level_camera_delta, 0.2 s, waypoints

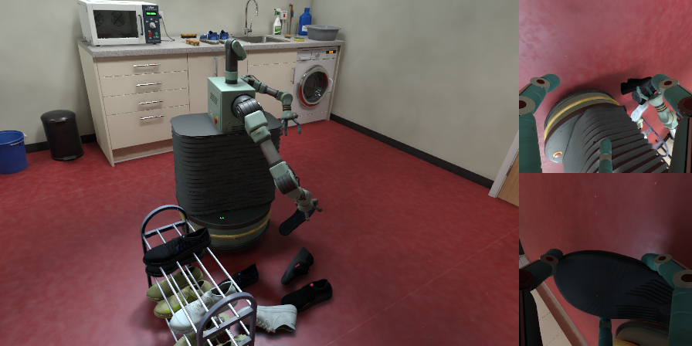R 345 1115 1594, 28 75 60, -80 53 -30, 102, tips 0 -67 147, 49 30 147, -46 26 147. L 245 830 2071, 14 88 -45, 93 -27 -25, 126, tips 0 71 147, 61 -35 147, -61 -35 147. Base. Camera 1336, 3 48 87, 100 -6 0

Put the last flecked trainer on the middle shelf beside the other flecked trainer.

R522460553522499494485t498537498i457475489m546471481 L499495486490480510501t500500500i500500500m500500500 B500500500
